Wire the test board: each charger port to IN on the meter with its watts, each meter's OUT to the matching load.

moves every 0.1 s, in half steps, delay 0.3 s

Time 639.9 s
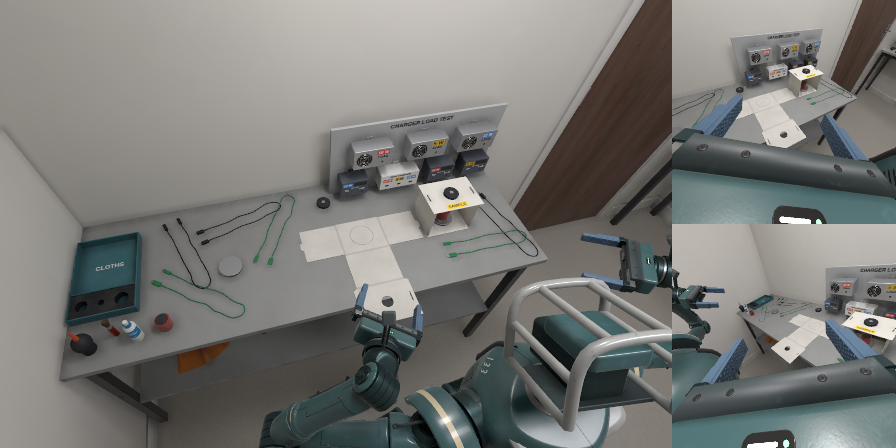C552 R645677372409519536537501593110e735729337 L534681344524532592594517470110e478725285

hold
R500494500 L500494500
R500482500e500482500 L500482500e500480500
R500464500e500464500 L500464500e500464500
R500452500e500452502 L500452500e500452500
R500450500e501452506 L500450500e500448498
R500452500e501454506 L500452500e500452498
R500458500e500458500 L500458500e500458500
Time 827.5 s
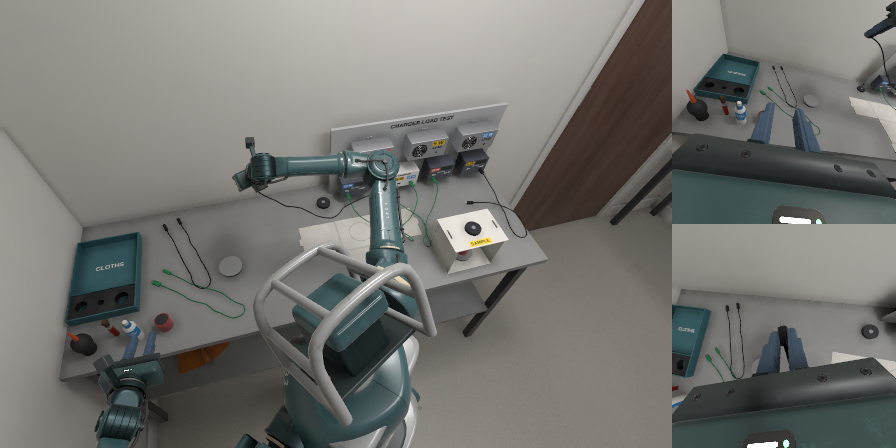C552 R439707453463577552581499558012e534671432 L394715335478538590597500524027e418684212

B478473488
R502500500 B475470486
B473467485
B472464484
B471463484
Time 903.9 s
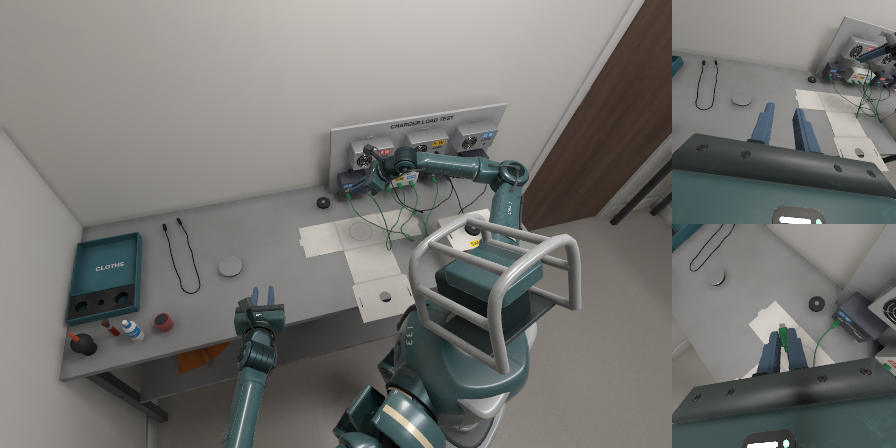C552 R523720466439576520532500595011e631688442 L459715366490538592599500511027e465684241

R557458556502528498500
R542470541500520500500
R525484526500512500500e511494494
R510494510
R502496502
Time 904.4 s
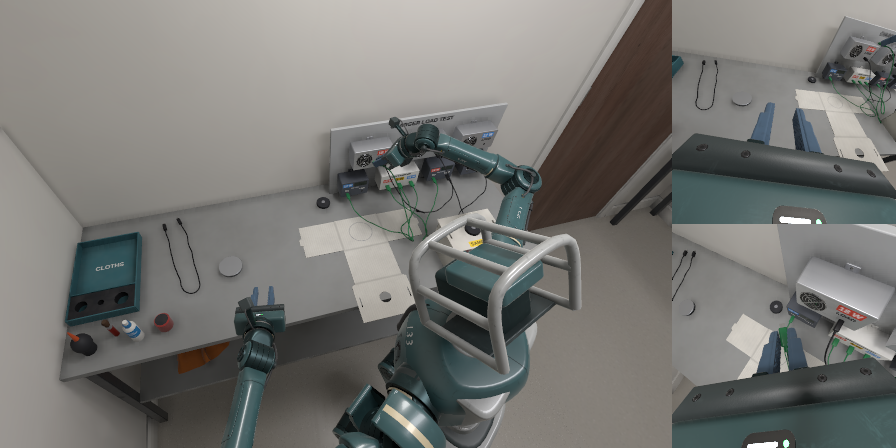C552 R540708483447577537557500582011e636689440 L458715366490538592599500511027e465684241

hold
R500500500
hold
hold
B500499499
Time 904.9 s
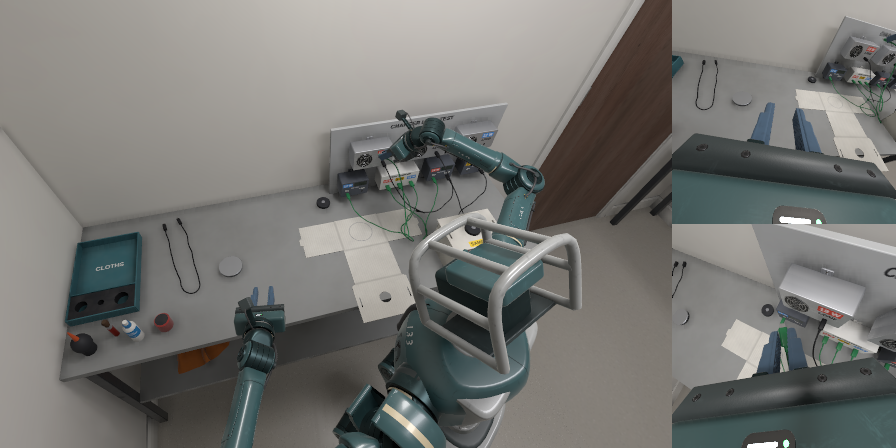C552 R542707485449577538560500580011e637688440 L458715366490538592599500511027e465684241

B498496495
B495490489
B492483482
B489476475
B486471470
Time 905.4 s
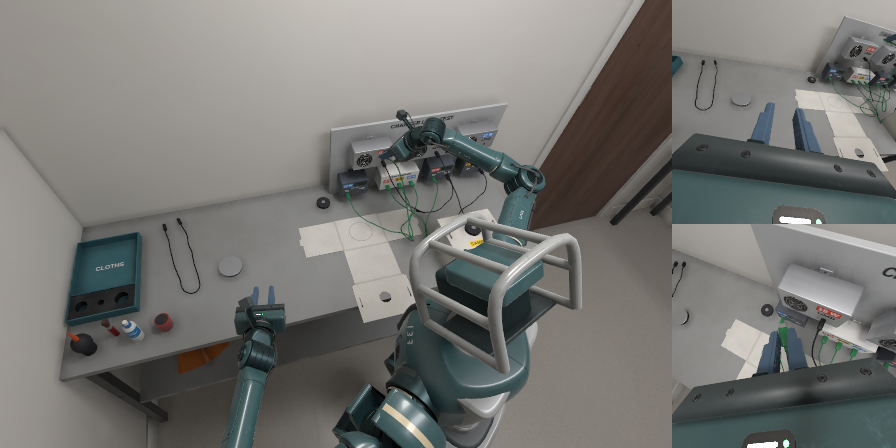C552 R544707486449577539561500580011e640688439 L460715368491538592599500510027e466684244

B484468467
B483466464
B483466463
B483467464
B484468466
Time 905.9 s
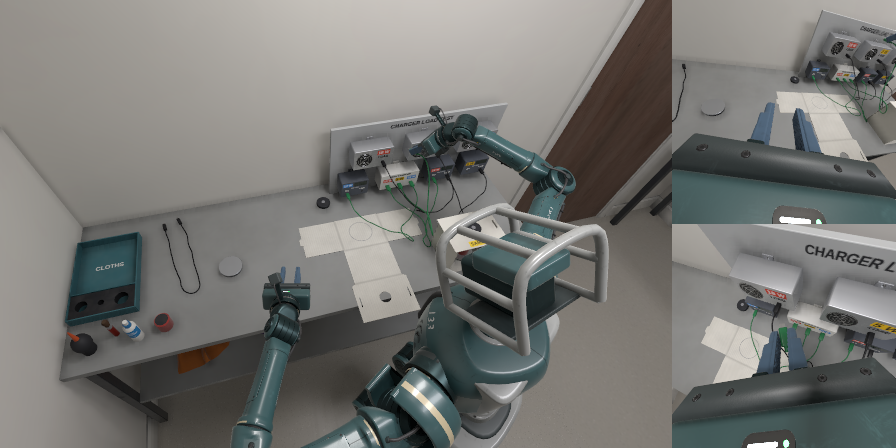C552 R576707495453577544568500573011e669688438 L480715386500538593600500500027e474684263

B486471469
B489476474
B491482480
B494488487
B497494494
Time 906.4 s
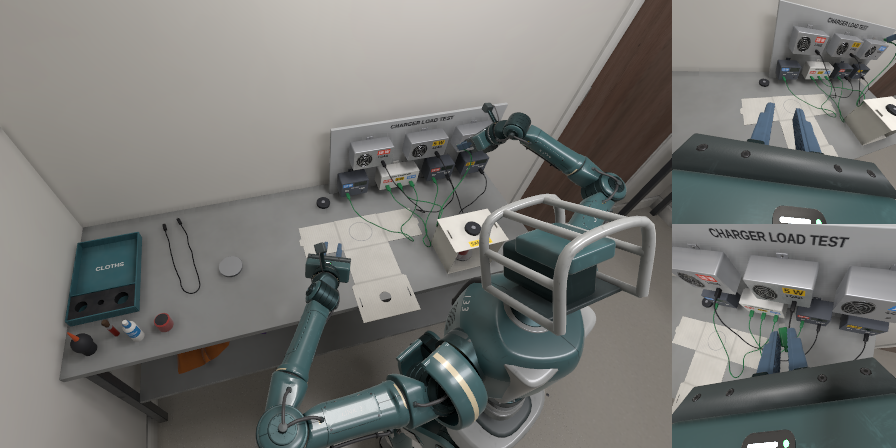C552 R616707501459577549577500564011e699688434 L507715405512538592599500487027e484684283

hold
hold
hold
hold
hold
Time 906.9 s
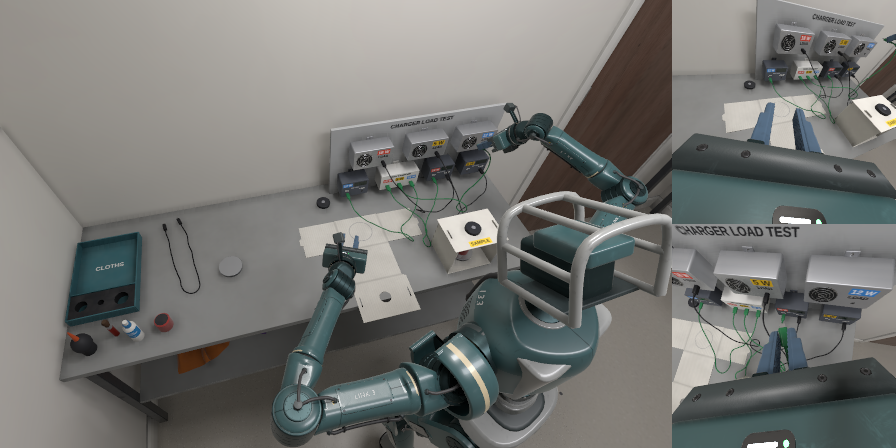C552 R626707502461577551579500561011e705688432 L514715409515538591599500484027e487684287

hold
hold
hold
hold
hold
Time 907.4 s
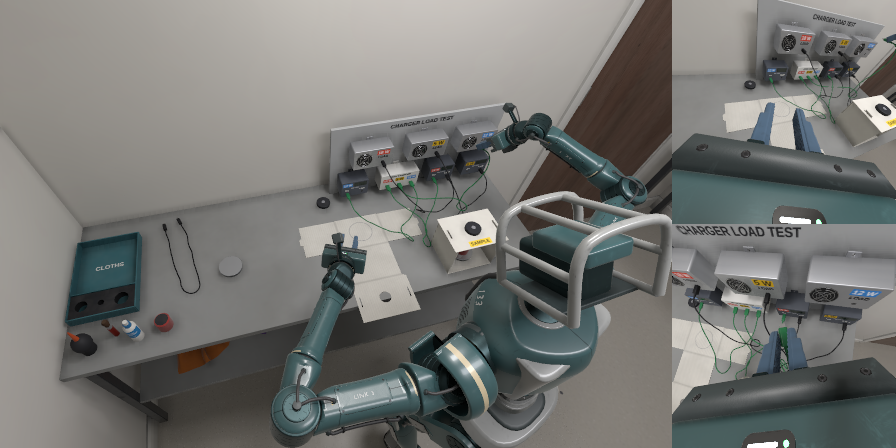C552 R626707502461577551579500561011e705688432 L514715409515538591599500484027e487684287

hold
hold
hold
hold
hold
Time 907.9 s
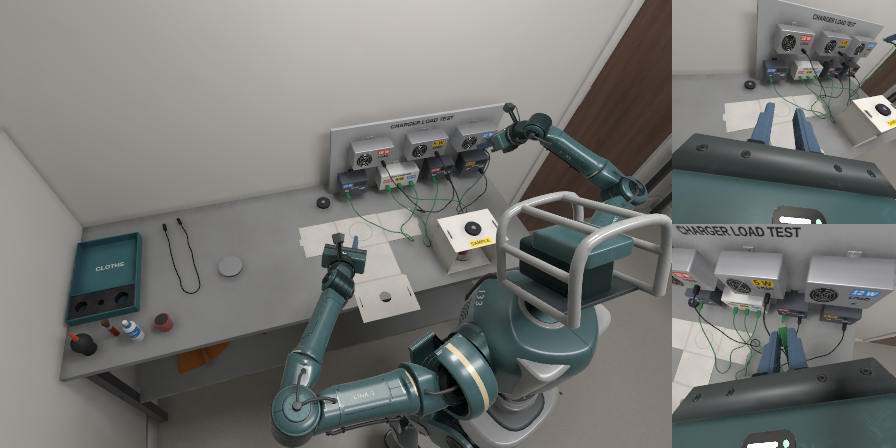C552 R626707502461577551579500561011e705688432 L514715409515538591599500484027e487684287

hold
hold
hold
hold
hold
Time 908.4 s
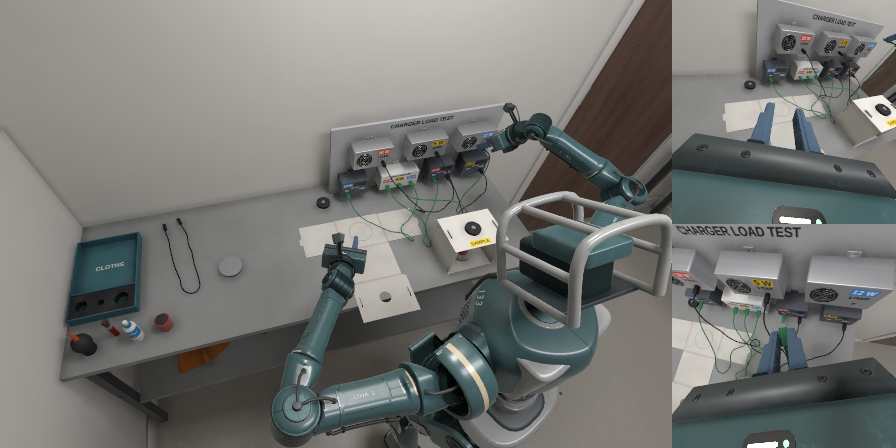C552 R626707502461577551579500561011e705688432 L514715409515538591599500484027e487684287

hold
hold
hold
R503510504500502500500
R508524509500504500500
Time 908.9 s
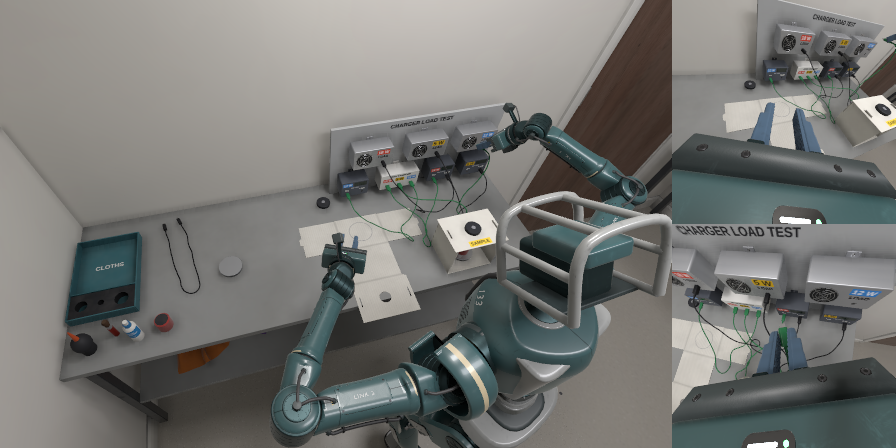C552 R626707502461577551579500561011e705688432 L514715409515538591599500484027e487684287

R515544517500508500500
R521562527500512500500
R525576534500514500500
R527584536500516500500
R529588537502516500500
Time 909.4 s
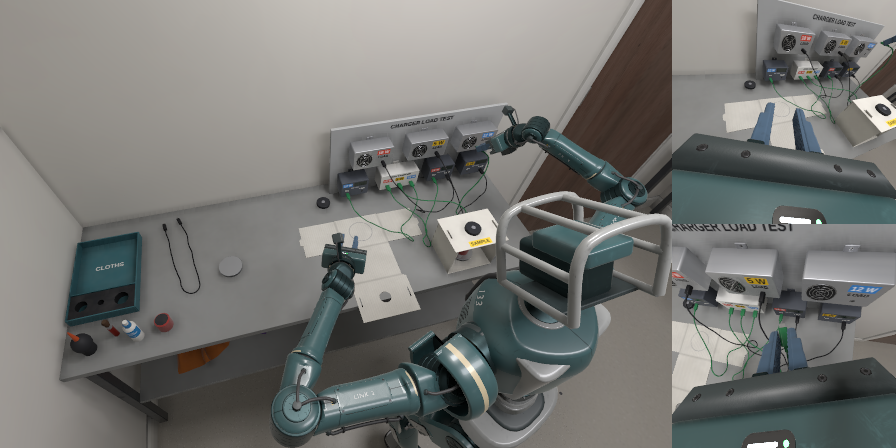C552 R628713504463577552582500558011e706690431 L514715409515538591599500484027e487684287

R531588537502516500500
R529588537500516500500
R529586535500516500500
R529586535500516500500
R529586535500516500500e479504516
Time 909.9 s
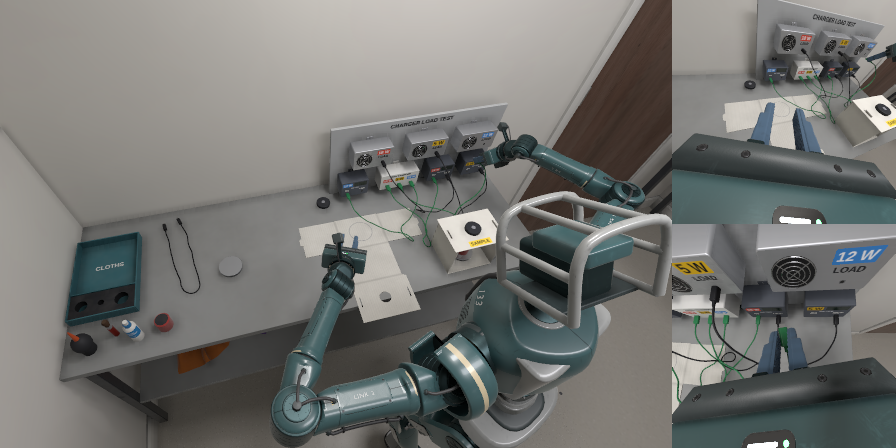C552 R636736514471577557589500545011e706693432 L514715409515538591599500484027e487684287

R525582536502514500500e474502523
R521574535502514500500e472506524
R515562528500510500500e471508522
R508546523500506500500
R501526516
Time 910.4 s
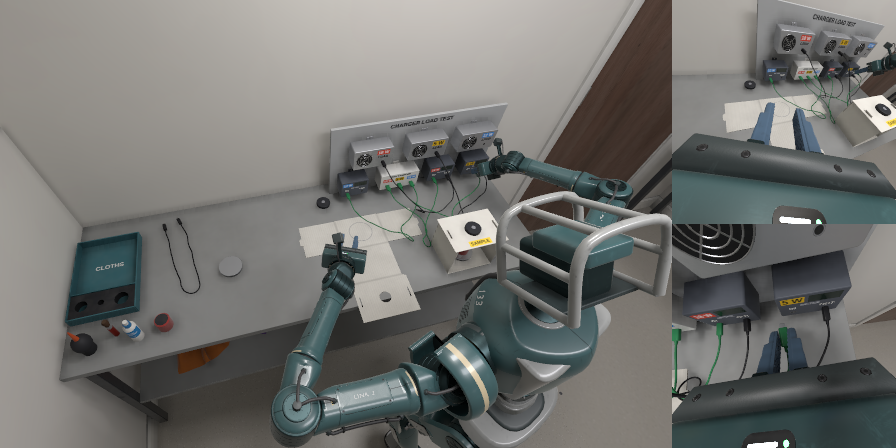C552 R643759524479577561595500532011e700695437 L514715409515538591599500484027e487684287

R500514510
hold
hold
hold
hold
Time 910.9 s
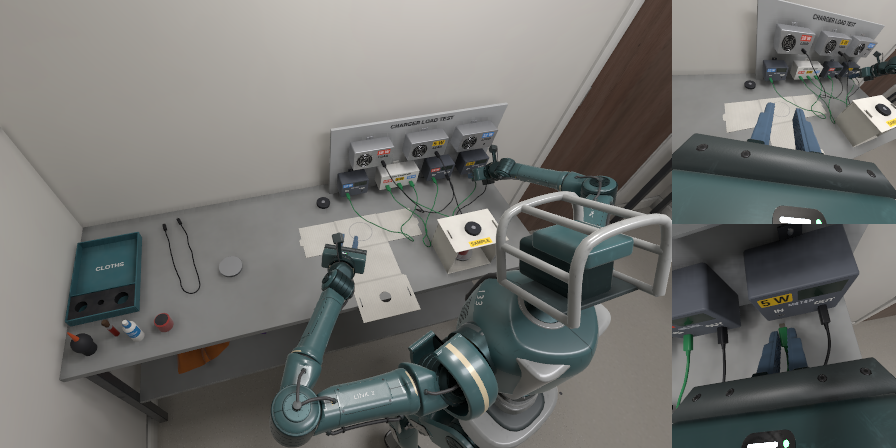C552 R644768529482577562596500528011e696696440 L514715409515538591599500484027e487684287

R498500500
R498500498
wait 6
R498504509
R495506515
R493506518
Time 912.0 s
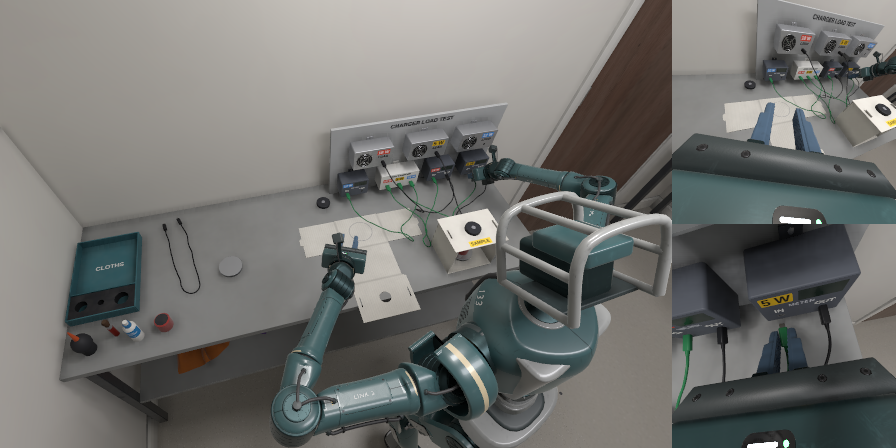C552 R644768529482577562596500529011e696696440 L514715409515538591599500484027e487684287

R495502517500502500500
R497500515
R496500513
hold
R498500511
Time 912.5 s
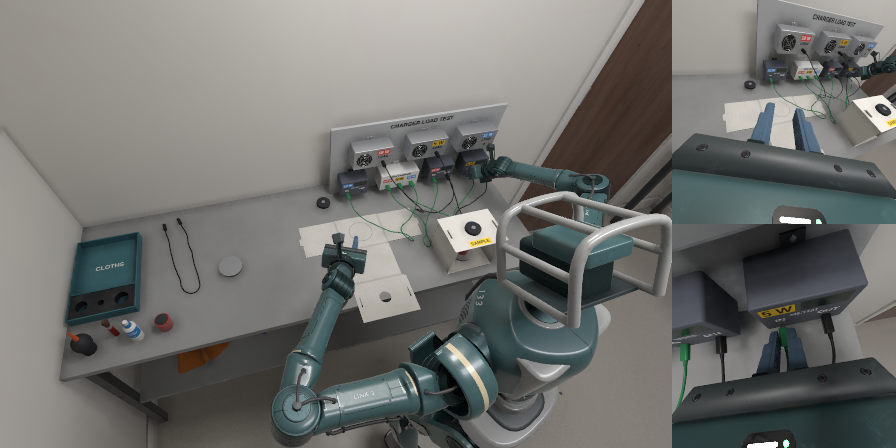C552 R643769533482577562596500528011e692697443 L514715409515538591599500484027e487684287

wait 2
R497500517
R494500523
R493498530
R492498534
hold
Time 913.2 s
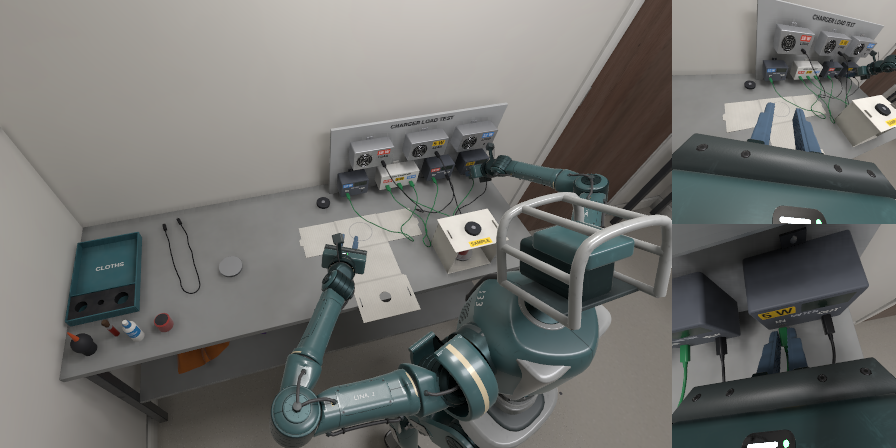C552 R643769533482578560596500528011e691697443 L514715409515537592599500484027e487684287

R493498526
R498496511
R500498498
R499498496
hold
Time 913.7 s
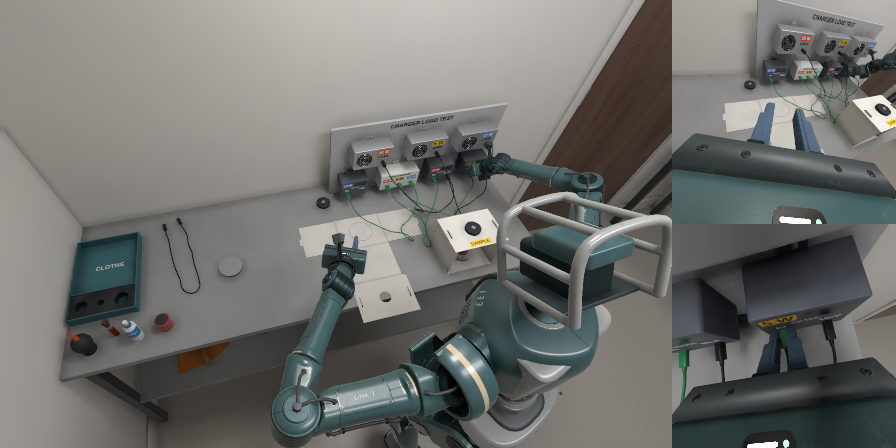C552 R642769535483578560596500528011e689697444 L514715409515538591599500484027e487684287

hold
R500496498500498500510
R499496496500498500508
hold
hold
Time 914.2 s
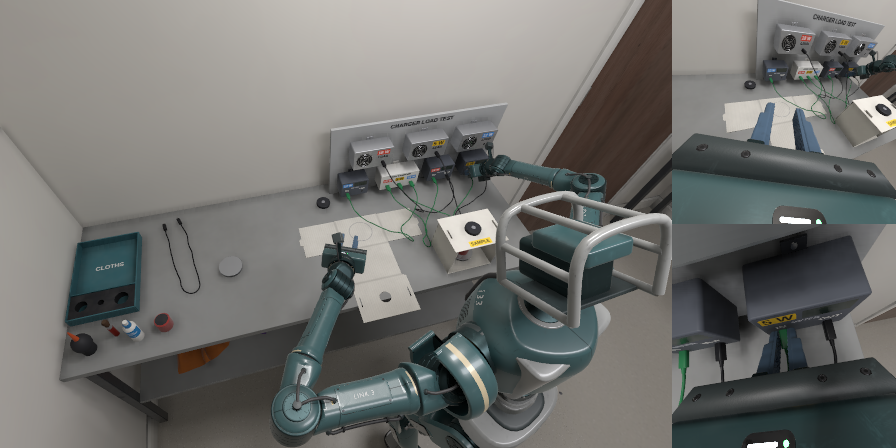C552 R642769535482577562596500528011e690697444 L514715410515538591599500484027e487684287

hold
R504496489
R508492478
R509488472
R507488472
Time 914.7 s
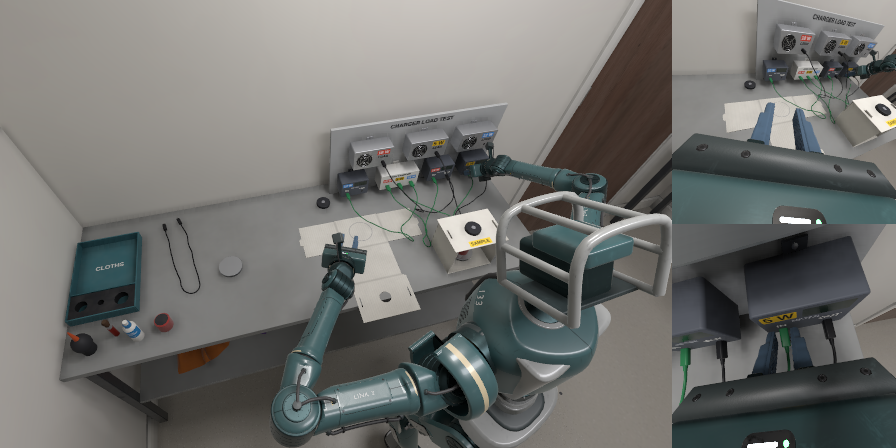C552 R642768534482577562596500528019e692697443 L514715409515538591599500484027e487684287

R505494483
hold
hold
hold
hold
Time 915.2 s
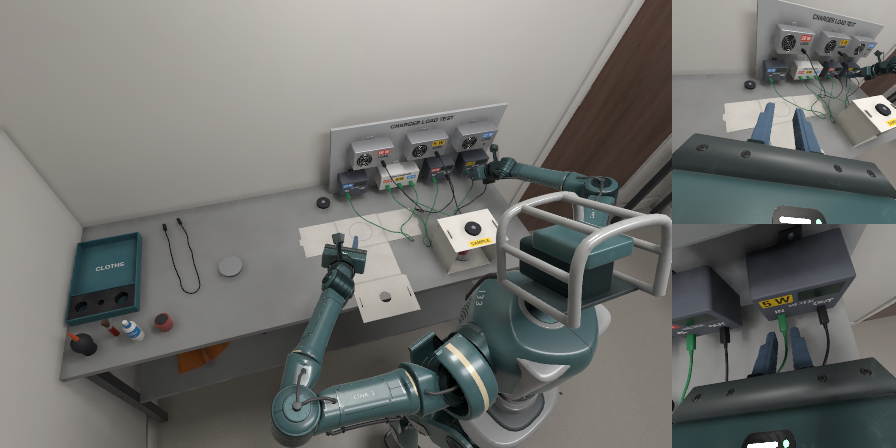C552 R644766528482576562596500528019e697696439 L514715409515538591599500484027e487684287

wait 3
R498494498
R498482498500502500500
R493458495500504500500
R486438490500506500503
R479418486500508500500e507478493
R477406484500510500500e505474495
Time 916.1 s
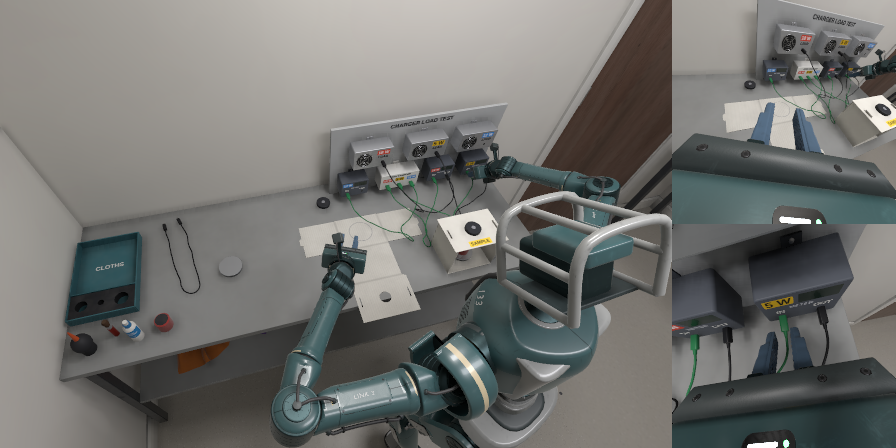C552 R643762528483577562596500527019e698695439 L514715409515538591599500484027e487684287

R472400483500510500500
R470400481500510500500
R470402479500510500500
R470406479500510500500
R463420474500510500500
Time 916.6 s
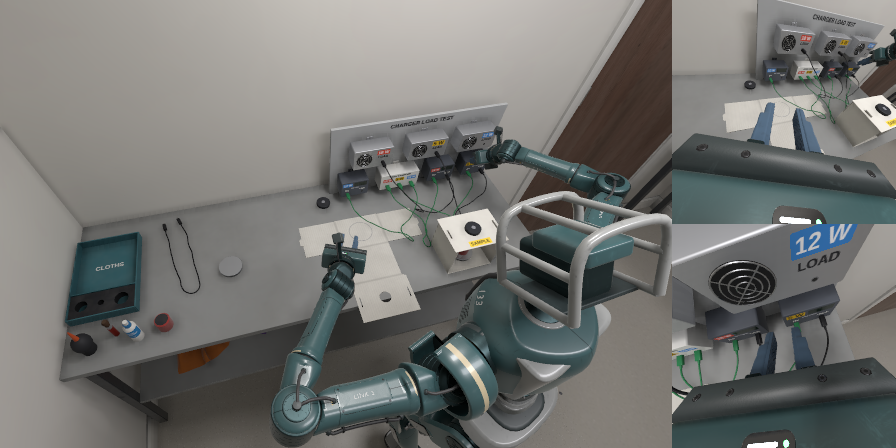C552 R637738523488576563598500519022e699690438 L514715409515538591599500484027e487684287

R451438468500510500500
R435462457500510500500e464468517
R423484449500510500500
R416494444500510500500
R416500442500510500500
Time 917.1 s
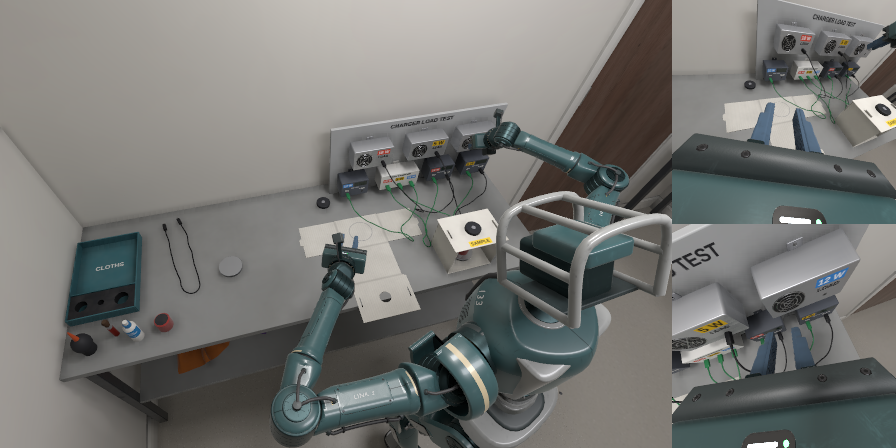C552 R625719515493576564600500510022e693683441 L514715409515538591599500484027e487684287

R423504447500508500500
R437506457500508500500
R458508471e459486512
R476506482498504500500e476486504
R488502492e490494502
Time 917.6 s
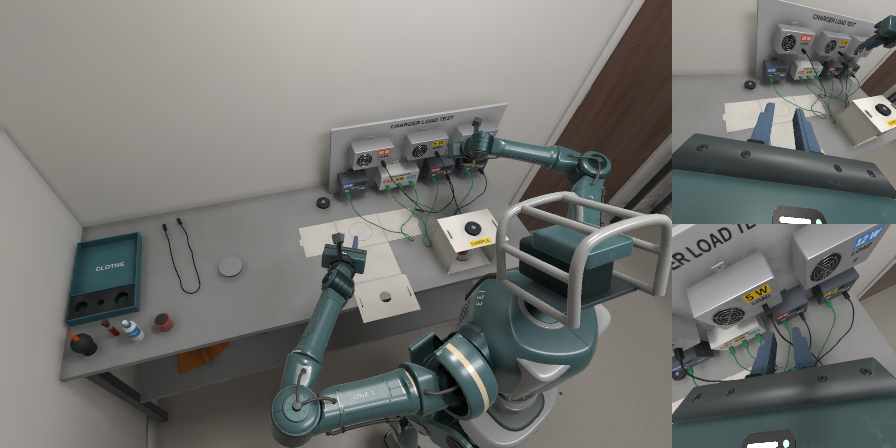C552 R605719501499576565600500501022e678678447 L514715409515538591599500484027e487684287

R498500498500500500500
hold
hold
hold
B501503502
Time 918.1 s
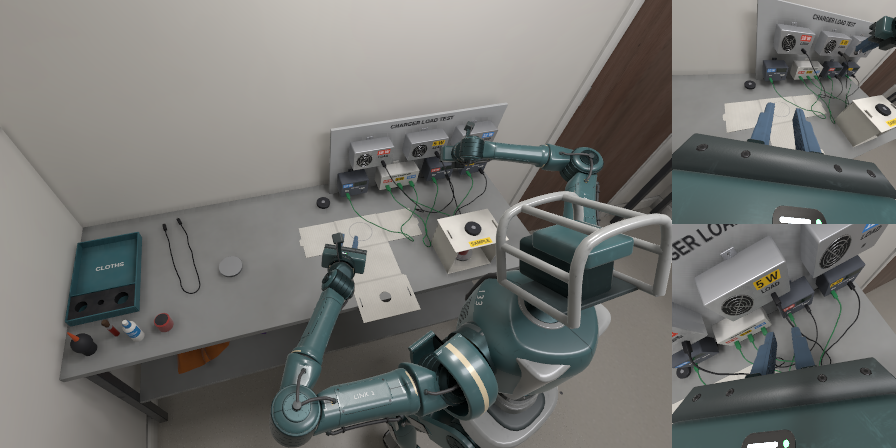C552 R602719498500577564600500500022e675676447 L514715409515538591599500484027e487684287

B504509505
B507515508
R496500499 B509520511
B511525514
B513529516
B515533517
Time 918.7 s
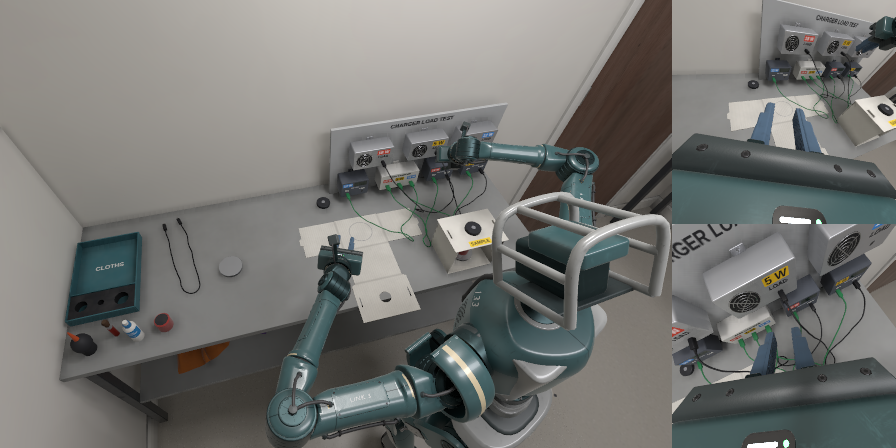C552 R595719497499577564600500502022e667677447 L508715407513538592599500486027e482684283

B515535519
B516537520
B516537520
B516536520
B515534519
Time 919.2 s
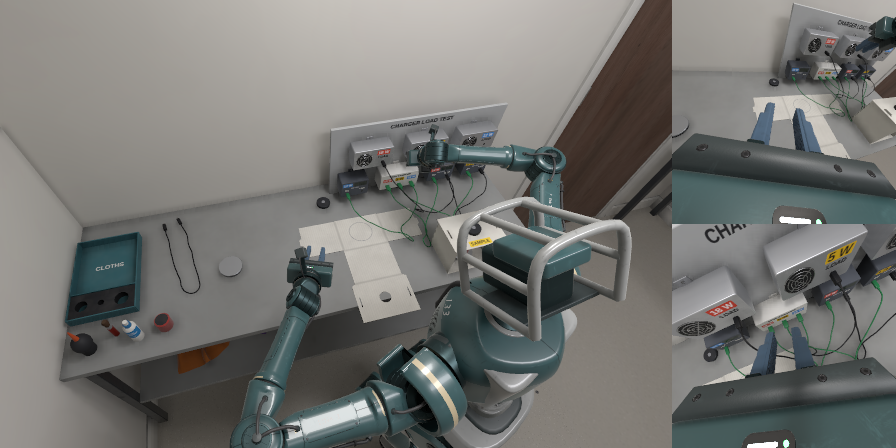C552 R566719491495577564600500508022e640677446 L486715396507538592600500492027e467684270

B514531517
B512527515
B510523513
B508518510
B505512507
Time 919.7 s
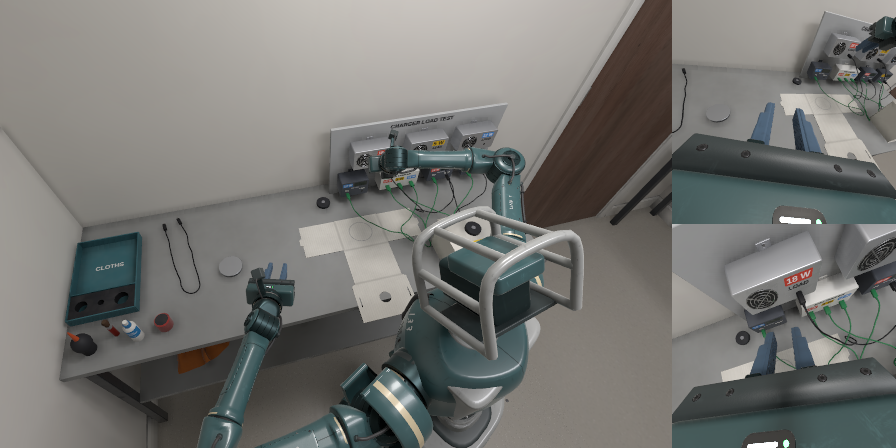C552 R536719483491577564599500515022e614676443 L462715382501538593600500499027e452684256

B503506503
B502503502
B504506503
B508512507
B513519512
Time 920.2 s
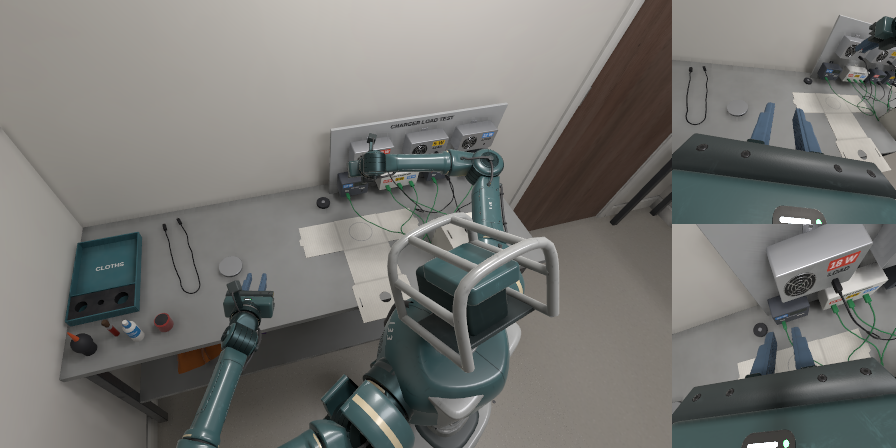C552 R524719479489577563598500517022e605676442 L453715376499538593600500502027e448684251

B517525515
B519530518
B521533519
B523535521
B524536522
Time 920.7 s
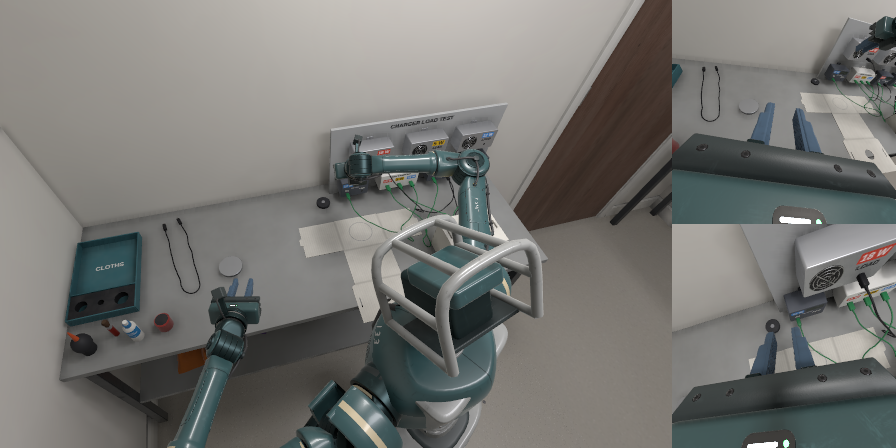C552 R508719475486577563598500521022e587677441 L441715370495538592600500505027e439684243

B524536522
B523535521
B521533519
B519529517
B516524515
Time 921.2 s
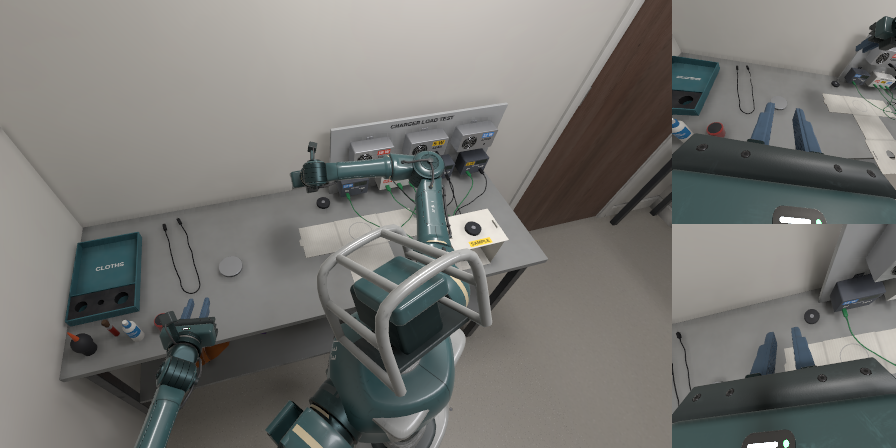C552 R473719465482577562596500529022e555676436 L415715354488538592599500513027e423684227

B512519512
B508513508
B505506504
B503503502
B506506505
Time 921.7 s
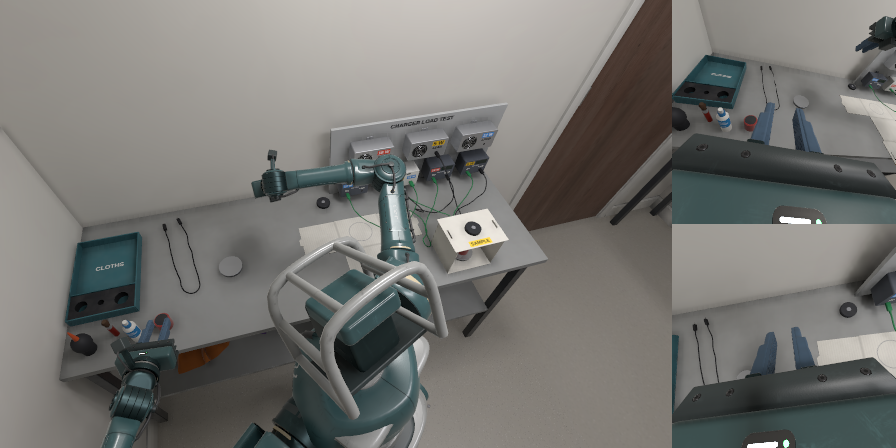C552 R450719455478577561594500534022e535676432 L397715342483538591598500519027e414684217

B512513509
B519521514
B525527518
B529531521
B531534523
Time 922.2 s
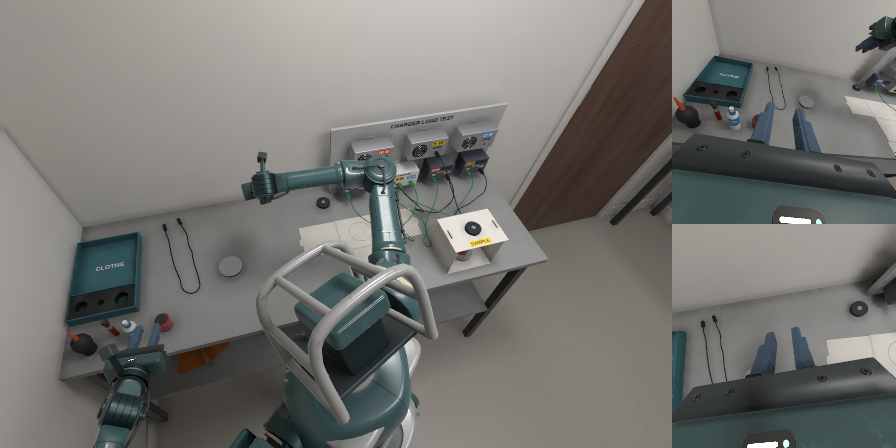C552 R441719452477577560593500536022e525677431 L391715338481538591598500521027e409684212

B533535524
B533535524
B531534524
B528532522
B525528519
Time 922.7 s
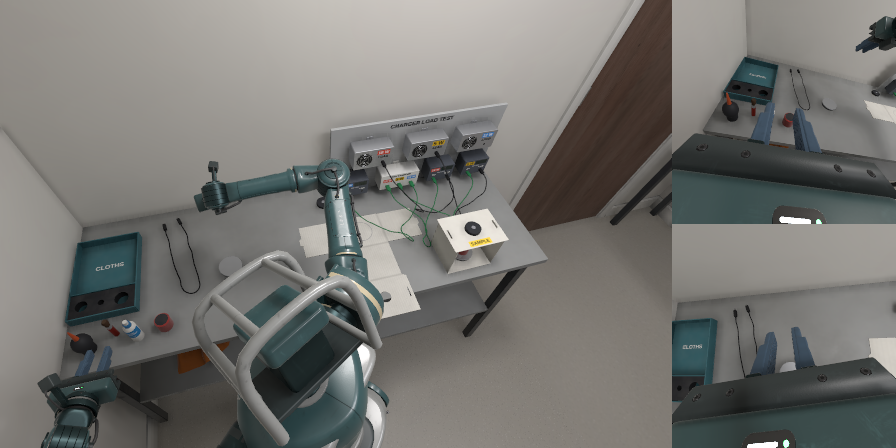C552 R406719440472577558590500544022e490676425 L366715321473538589596500529027e393684198

B521522515
B515516511
B509509506
hold
hold
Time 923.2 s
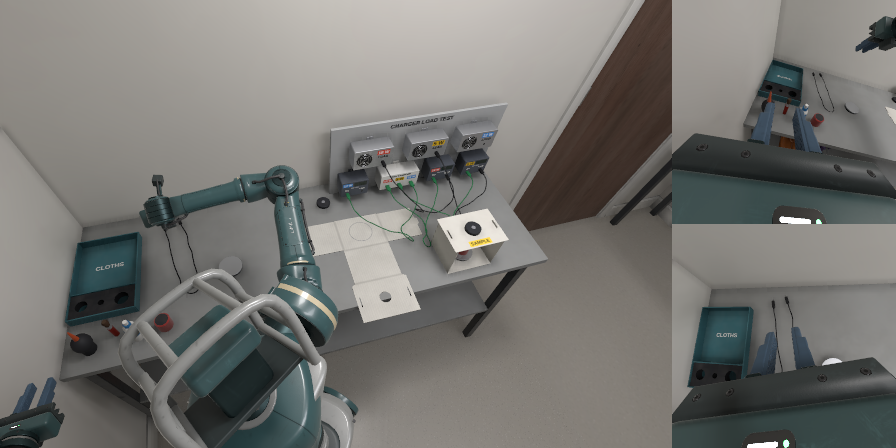C552 R377719426468577556587500550022e464676418 L345715305467538587593500536027e383684185

hold
hold
hold
hold
hold
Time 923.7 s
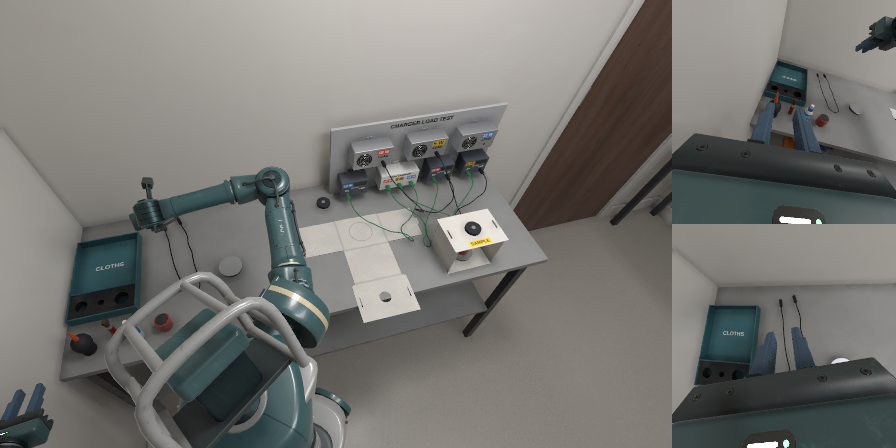C552 R374719425468577556586500551022e463677418 L344715304467538586593500536027e382684184

R499508506
R497520515
R491538528500498500500
R489554541500496500500
R487568549500496500500
R486574556500496500500
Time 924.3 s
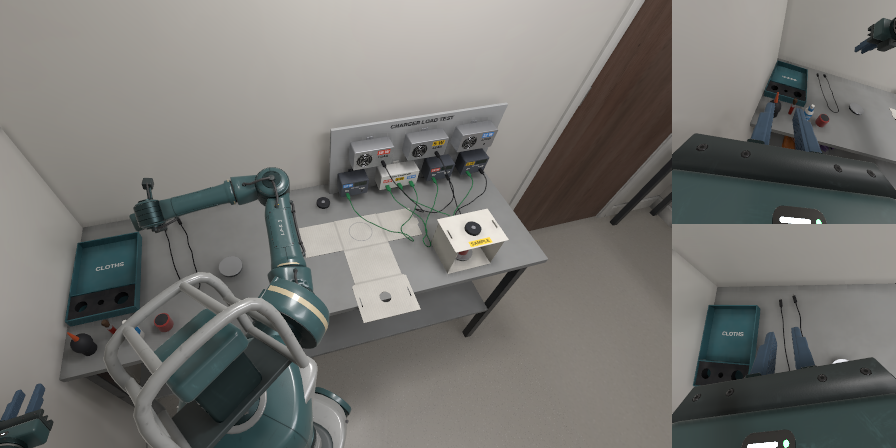C552 R374722427467577555586500551022e463678418 L343715304467538586593500536027e382684184

R486576556500494500500
R486576554e492526501
R486576554500496500500e484524499
R484576554500494500500e479528498
R484578558e479530496
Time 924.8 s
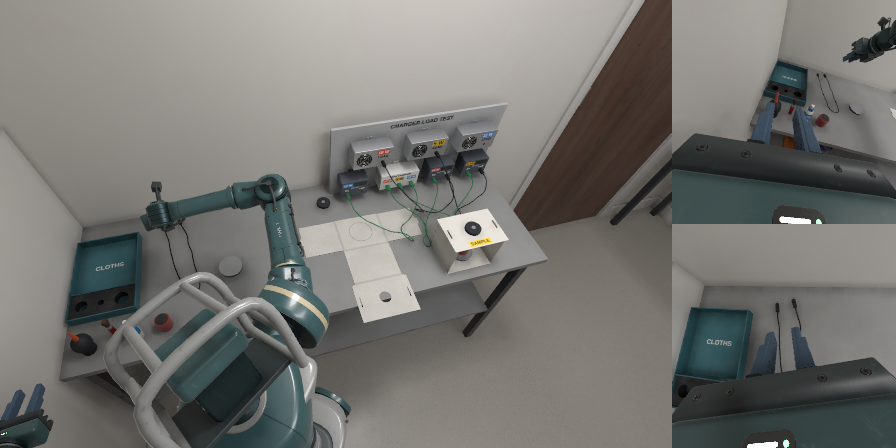C552 R370741441465577554584500554022e461686420 L343715304466538586593500536027e382684184

R484574556500496502500
R485568552500496502500
R488558543500496500500
R492542532500496500500
R493526520
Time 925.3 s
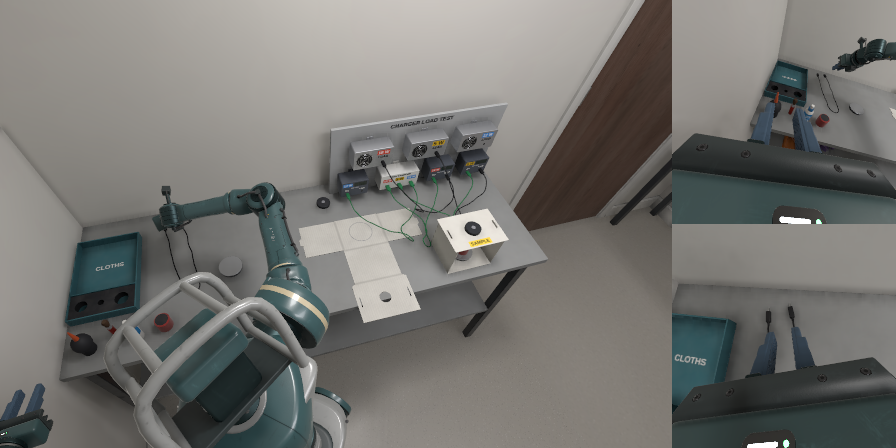C552 R365761456463577553582500557022e455695418 L343715304466538586593500536027e382684184

R496512509
hold
hold
hold
hold
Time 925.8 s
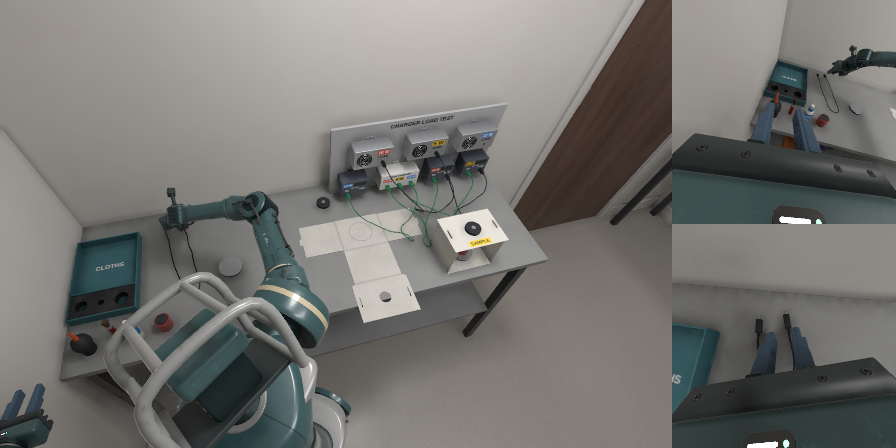C552 R363769462462577552581500559022e452699417 L343715304466538586593500536027e382684184

hold
R502498502
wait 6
R496510509
R489520516
R484532525500502500500
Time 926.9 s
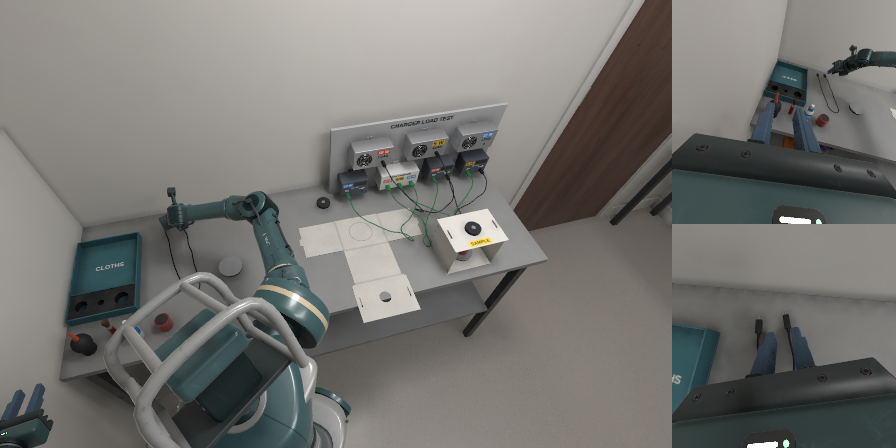C552 R364769462462577552581500559022e452699417 L343715304466538586593500536027e382684184

R481538530
R485536527
R489530518
R496524509
R498520502
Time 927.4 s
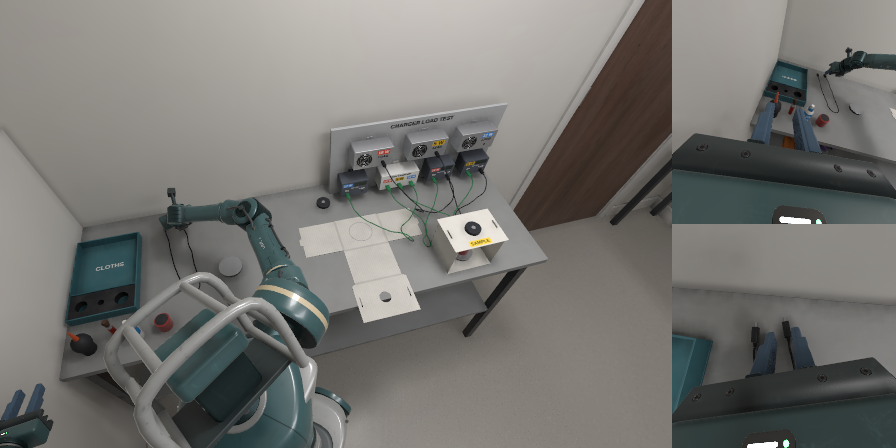C552 R360776468463577552581500558022e444705413 L343715304466538586593500536027e382684184

R500516500
R500512500
hold
hold
hold
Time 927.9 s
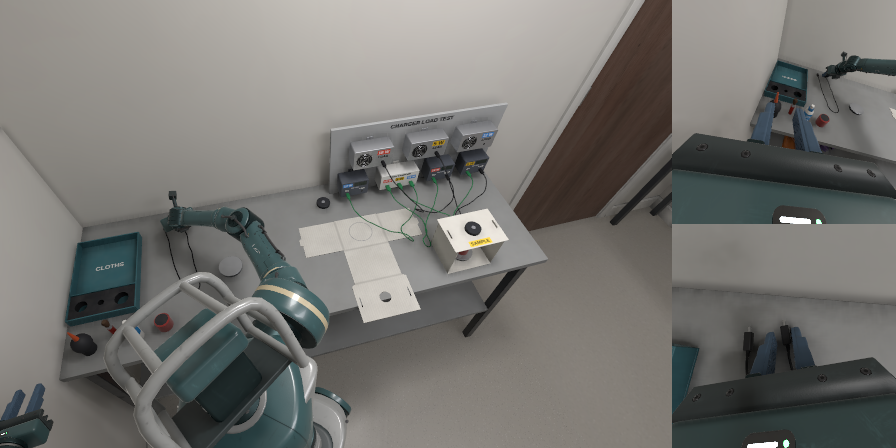C552 R359781469462577552581500558022e441709411 L343715304466538586593500536027e382684184

R500506500500502498478
hold
R500506502500500500500
hold
hold
hold
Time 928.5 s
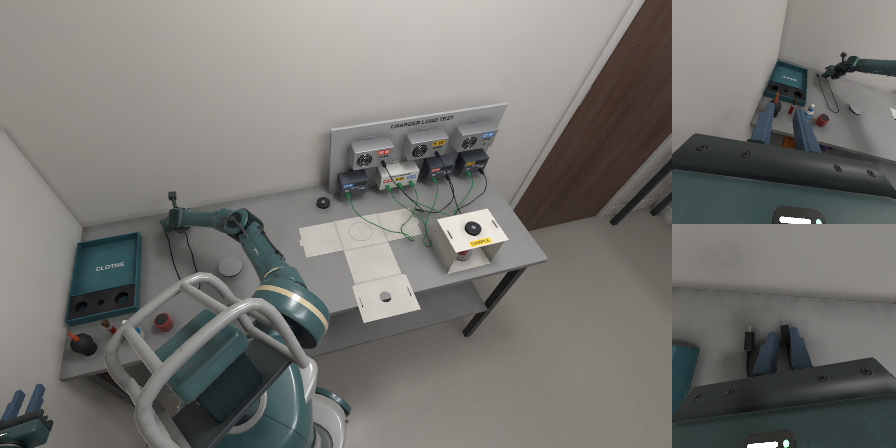C552 R358781469462576552582500558012e441709410 L343715303466538586593500536027e382684184

R504506501
hold
hold
R504496501
R504484501
R504458499
